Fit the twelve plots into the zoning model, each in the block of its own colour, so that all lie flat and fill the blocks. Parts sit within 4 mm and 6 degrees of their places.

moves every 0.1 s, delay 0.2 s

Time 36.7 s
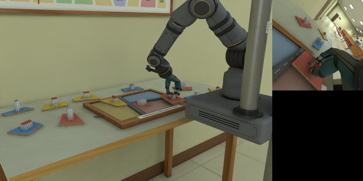C516 R543582526501600498588500547017t513524604i517553605m503553605e556483467

R504506502
R506504504
R508502505
R509502506
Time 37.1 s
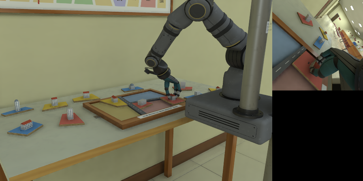C516 R543584526504600493588500547017t513524604i517553605m503553605e554485468

hold
R504502503
hold
hold
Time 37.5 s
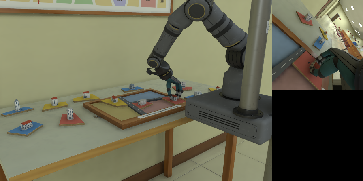C516 R545585528504600493588500547017t513524604i517553605m503553605e554485469

hold
Rt501503499i500498499
R500501501t500501500i500499500m500499500
R500499501t500499500i500501500m500501500
R500496501t500499500i500502500m500502500
R501486501t500498500i500502500m500503500
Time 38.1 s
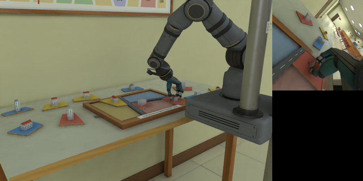C516 R546586528504600493588500547018t513523604i518553605m503553605e553485469

R501477501t500497500i500503500m500503500
R502475504502500501500t500497500i500503500m500503500
R504480509504502502500i500503500m500503500
R508488519505504502500t500493500i500508500m500508500
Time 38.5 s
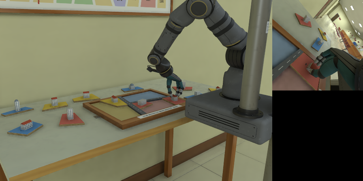C516 R545580528503600493588500547024t513520604i518556605m503557605e557482469

R511494530505507502500t500495500
R515498544504510502500i500506500
R518500555503513501500t500498500
R520500562501515501500
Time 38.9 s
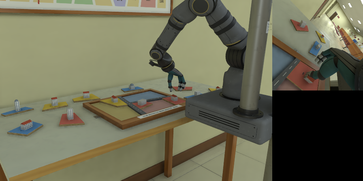C516 R549577537501600499591500540036t513515604i518564605m503564605e557481471

R521500565500515500500
R522500566500515500500
R522500566501515500500
R522500565501515500500
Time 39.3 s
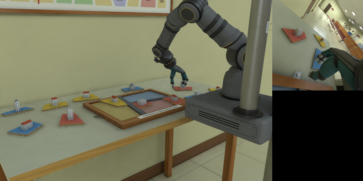C516 R555577558500600499597500524038t512514604i518564605m503565605e551488487

R522500565501515500500
R522500563500515500500
R521500560500514501500
R517501550501511501500
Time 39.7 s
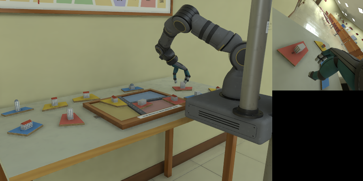C516 R563577580501600500600499506038t512514604i518564605m503565605e550499506

R513502539501509501500
R507502523
hold
R501500503
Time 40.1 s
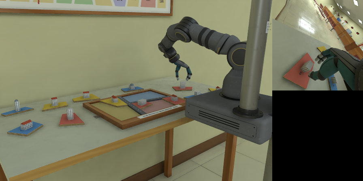C516 R568577595500600499600500494038t513514604i518564605m503565605e556508520

hold
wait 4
R501499499
hold
hold
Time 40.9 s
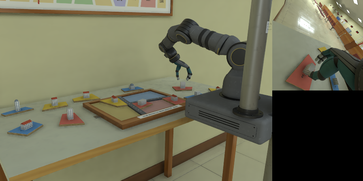C516 R568577596500600500600500494038t512514604i518564605m503565605e556508521

R500500500
hold
hold
R500511499
R500522499t500502500i500498500m500498500
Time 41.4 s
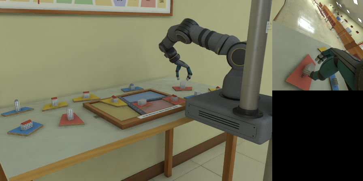C516 R568577595500600500600500494038t512514604i518564605m503565605e556508520

R500529499t500505500
R501527500t500503500
R501520500t500505500i500495500m500495500
R501513500t500504500m500495500
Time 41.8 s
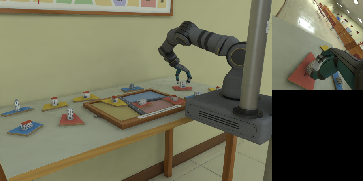C516 R568585595500600500600500494033t513517604i518563605m503563605e555512521

R500506500t500504500i500495500m500495500
Rt500504500i500495500m500495500
Rt500501500i500499500m500499500
Rt500504499i500498499m500499499
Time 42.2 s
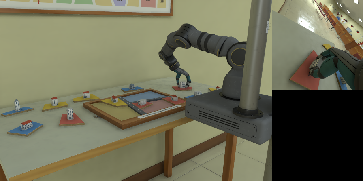C516 R568589595500600500600500494025t513520605i518558606m503558606e555514522

R500499500
R500496500t500506499i500497499m500498499
R500487500m500497500
R500477500
R499476499500498500500
R497480497500495500500
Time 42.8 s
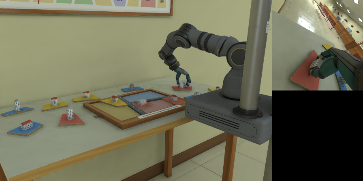C516 R568586595500600500600500494025t513521605i518558605m503558605e555512521

R494487493500490500500
R491492490500486500500
R488495487500481500500
R486497485500478499500
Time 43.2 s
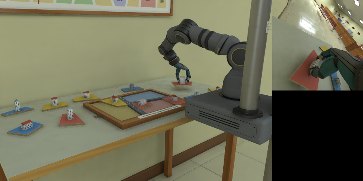C516 R566580594500600500600500501025t513521605i518558605m503558606e554506517

R484498483500476499500
R484497482500476500500
R484497482500475500500
R485497482500475500500
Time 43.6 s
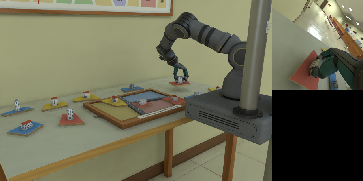C516 R561579588500600500597500526025t513521605i518558605m503558606e551500507

R485497482499475500500
R485497482499475500500
R485497482500476500500
R486498481500476500500
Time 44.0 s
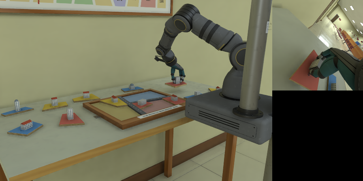C516 R556578582500600500585500553025t513521605i518558605m503558606e551492498

R486498481500475500500
R486497481500475500500
R486497482500475500500
R487497481500476500500
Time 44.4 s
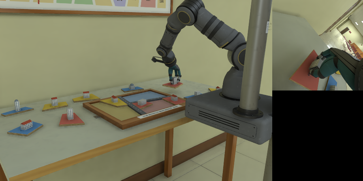C516 R551578576500600500566500575025t513521605i518558605m503558606e553486491

R487497481499475500500
R487497481499475500500
R488497481499475500500
R488498481500475501500
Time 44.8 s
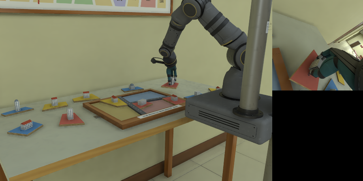C516 R546577569500600500541500591025t513521605i518558605m503558606e557481485

R488498481500476501500
R488497481500476501500
R489497480500476500500
R489497480500475500500
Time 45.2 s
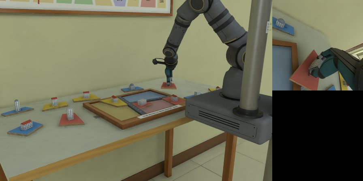C516 R542576563500600500513500599025t513521605i518558605m503558606e562476481

R489498480499475500500
R489497480499475500500
R489497480499475500500
R490497480500475500500
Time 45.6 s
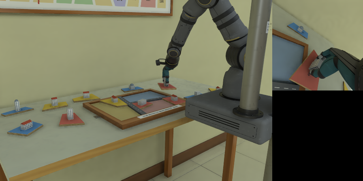C516 R538575556500600500484500599025t513521605i518558605m503558606e568472480

R490497480500475500500
R490497480500475501500
R491497480499476501500
R491497479499475501500
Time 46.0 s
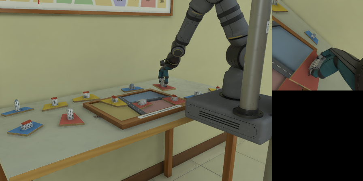C516 R534574549500600500456500590025t513521605i518558605m503558606e575469481

R491497479500475500500
R492498478500475500500
R492499478500475500500
R492499478499476500500
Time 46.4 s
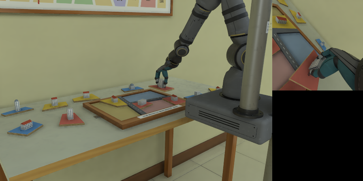C516 R531573542500600500432500573025t513521605i518558605m503558606e583467485

R492500478499475500500
R493500478499475500500
R493501478499475500500
R493501478500475500500
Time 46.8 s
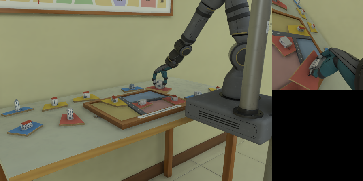C516 R528573534500600500414500550025t513521605i518558605m503558606e586466487

R493501478500475500500
R494501478500475500500
R494501478499475500500
R494501478499475500500
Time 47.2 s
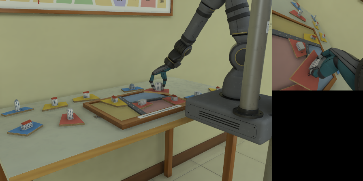C516 R525573526500600501403500523025t513521605i518558605m503558606e586466487

R494502478499476500500
R494502478500476500500e490503499
R495502477500475500500
R495501477500475500500
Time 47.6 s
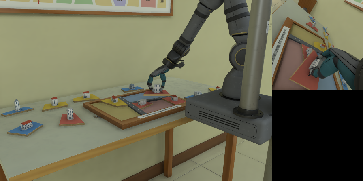C516 R523574519500600500400500494025t513521605i518558605m503558606e584467488

R496501477499475500500
R496502478499475500500
R496506478499476500500
R496510480500478501500
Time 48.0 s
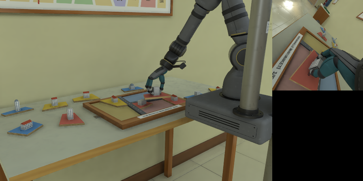C516 R522575511500600500406500465025t513521605i518558605m503558606e580468487

R497513483500482501500
R498514487500486500500
R499514492
R500512496499496500500
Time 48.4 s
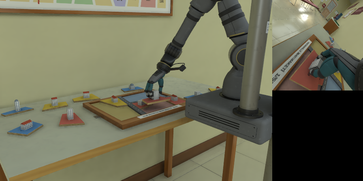C516 R520578504500600500418500443025t513521605i518558605m503558606e575470489

R500508500
hold
R500500501500500500500
hold
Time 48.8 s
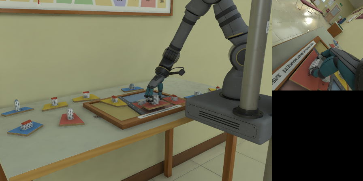C516 R520582502500600499421500439025t513521605i518558605m503558606e572472490

hold
hold
R502501500502499501500
R503502500504498502500
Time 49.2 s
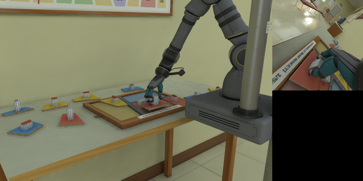C516 R520582502500600500421500439025t513521605i518558605m503558606e572472490

R503505500
R501506500
R498506498
R495504496
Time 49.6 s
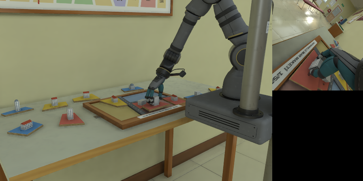C516 R521583502498600503422501437025t513521605i518558605m503558606e572472490

R494502493
R494502493
R495502495
R497502498
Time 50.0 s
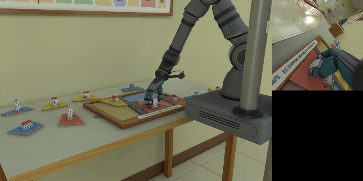C516 R519585500498600503422501437025t513521605i518558605m503558606e571472489

hold
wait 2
R501500500t500503499i500499500m500499499
R501501500t500501500i500501500m500501500
R500499500t500499500
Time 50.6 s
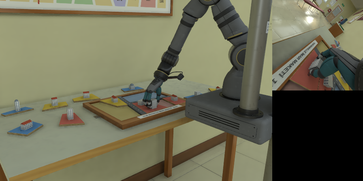C516 R518585500498600503422501437025t513520605i518558605m503558606e570473489

R500495501t500498500i500502500m500502500
R500484501t500498500i500502500m500503500
R501474501t500497500i500503500m500503500
R502470502499500500500t500497500m500504500
